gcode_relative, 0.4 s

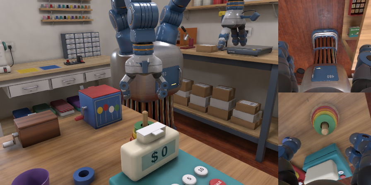R 467 -420 197, 1 0 -100, 58 82 0, 80, tips 0 -52 116, 15 51 117, -15 50 118. L 516 -18 318, 0 0 -100, 0 -100 0, 115, tips 0 72 116, 15 -71 117, -15 -71 117. Camera 923 -808 398, -74 60 -32, 64 77 -3

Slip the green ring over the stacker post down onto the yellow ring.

T1 G91 G1 X-0.2 Y-0.5 Z14.5 A0.0 B0.0 C0.0 S81.2
